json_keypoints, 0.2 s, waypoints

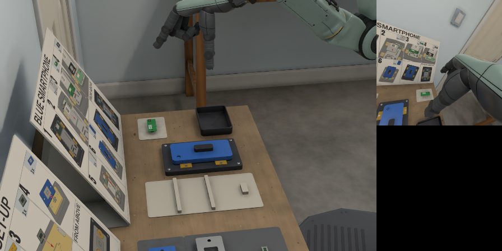R 530 189 224, 25 17 -95, 95 -23 21, 81, tips 20 -13 147, 20 121 150, 8 53 90, -13 49 80. Base. Camera 279 1304 756, 18 -82 -54, -98 -20 -2
{"arm": {"points": [499.8, 168.9, 338.0, 482.5, 200.9, 213.1, 577.9, 177.3, 234.3], "thumb": [19.5, -13.0, 147.5], "index": [19.8, 120.8, 149.7], "middle": [7.8, 52.6, 89.9], "ring": [-13.2, 48.6, 79.9]}, "base": [0.0, 0.0, 0.000]}

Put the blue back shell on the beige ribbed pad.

{"arm": {"points": [494.9, 168.9, 340.2, 477.9, 201.0, 215.1, 573.8, 177.3, 236.9], "thumb": [19.3, -12.8, 147.6], "index": [19.6, 125.1, 148.1], "middle": [7.8, 52.6, 89.7], "ring": [-13.0, 48.7, 80.4]}, "base": [-57.2, 0.0, 0.000]}
